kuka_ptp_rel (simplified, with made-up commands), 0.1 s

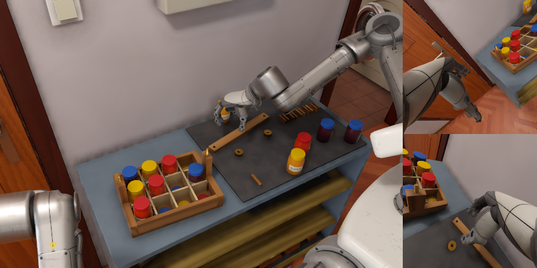R joints 103 63 -107 124 54 -48 83, 635 -120 156, 0 1 -100, 95 32 1, 59, tips 12 13 135, 25 88 136, 7 88 136, -11 43 71. L joints 20 79 14 111 88 -87 7, 548 517 265, 0 0 -100, -94 34 0, 104, tips 9 10 133, 25 -112 135, 7 -113 135, -11 -113 131. Torso joints 635. Base. Camera 18 555 944, 55 -49 -68, -65 -76 2

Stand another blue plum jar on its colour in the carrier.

R: PTP_REL {A1 -0.44, A2 3.59, A3 -0.82, A4 1.74, A5 -0.58, A6 1.19, A7 -1.92}
R: GRIP(58.9)
